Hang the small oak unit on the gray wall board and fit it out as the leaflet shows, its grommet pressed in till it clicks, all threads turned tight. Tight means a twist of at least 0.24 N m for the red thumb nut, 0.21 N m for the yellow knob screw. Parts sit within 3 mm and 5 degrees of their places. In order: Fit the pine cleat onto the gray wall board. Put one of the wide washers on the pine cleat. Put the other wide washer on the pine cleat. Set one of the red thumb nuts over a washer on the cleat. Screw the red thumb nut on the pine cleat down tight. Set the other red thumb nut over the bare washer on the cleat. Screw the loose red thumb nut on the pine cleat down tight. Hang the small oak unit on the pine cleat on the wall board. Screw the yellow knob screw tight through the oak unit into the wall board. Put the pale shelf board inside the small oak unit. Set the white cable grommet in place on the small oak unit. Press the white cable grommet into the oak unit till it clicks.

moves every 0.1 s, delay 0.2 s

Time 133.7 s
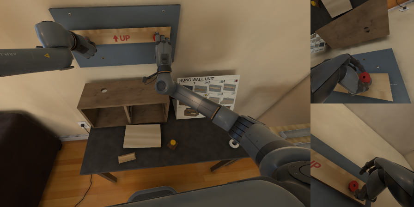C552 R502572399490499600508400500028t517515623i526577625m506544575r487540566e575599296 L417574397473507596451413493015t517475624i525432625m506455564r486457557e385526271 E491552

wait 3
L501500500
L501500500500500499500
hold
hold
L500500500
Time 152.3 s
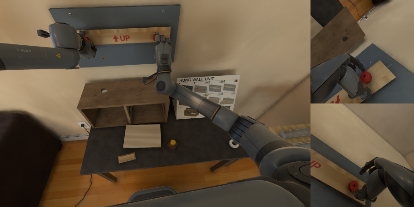C552 R502572399490499600508400500028t517515623i526577625m506544575r487540566e575599296 L418576401492501600502400501029t517486624i526424625m506456575r487459566e393520277 E491552

Lt500496500i500503500
Lt500495500i500505500
Lt500495500
Lt500495500i500505500
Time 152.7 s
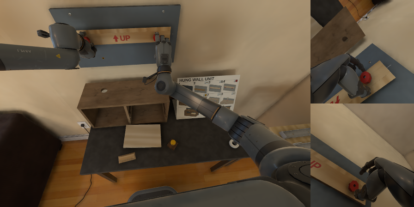C552 R502572399490499600508400500028t517515623i526577625m506544575r487540566e575599296 L418576401492501600502400501026t517484624i526427625m506456575r487459566e393520277 E491552

Li500501500
Lt500496500
Lt500495500i500499500
Lt500495500
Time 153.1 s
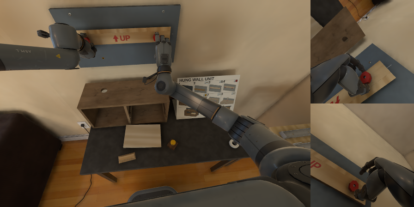C552 R502572399490499600508400500028t517515623i526577625m506544575r487540566e575599296 L418576401492501600502400501019t517479624i526431625m506456575r487459566e393520277 E491552

Lt500498500
Lt500491498i499512497m500500499
Lt501479494i498524492m500500497r500500497
Lt503469489i497532487
Lm500500497
Lt504469488i497531487m500500497r500500497
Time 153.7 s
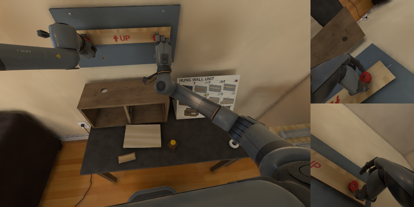C552 R502572399490499600508400500028t517515623i526577625m506544575r487540566e575599296 L418576401492501600502400501014t516475624i525432625m506456573r487459565e393520277 E491552

L501500499500500502500m500500497
L502500500499500508500m500500497r500500497
L502500500499501512500
L502500500499501513500t505469489m500500497r500500497
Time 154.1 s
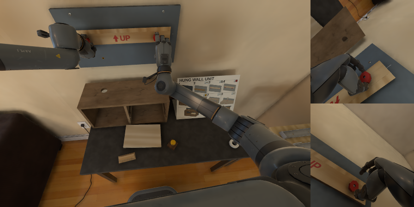C552 R502572399490499600508400500028t517515623i526577625m506544575r487540566e575599296 L418576401492501600504400501014t515474623i525433625m506456569r487459561e394520278 E491552

L502500500499500514500
L502500500499500514500
L502500500499500514500t505469489m500500497r500499498
L502500500499500514500
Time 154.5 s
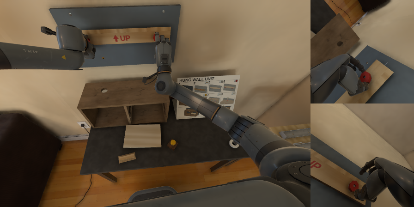C552 R502572399490499600508400500028t517515623i526577625m506544575r487540566e575599296 L418576401492501600524403503014t516474623i525432625m506456566r487459558e397519281 E491552

L502500500499500514500
L501499500499500514500m500499499r500498499
L501499500499501515500e505503506
L501499500499500514500
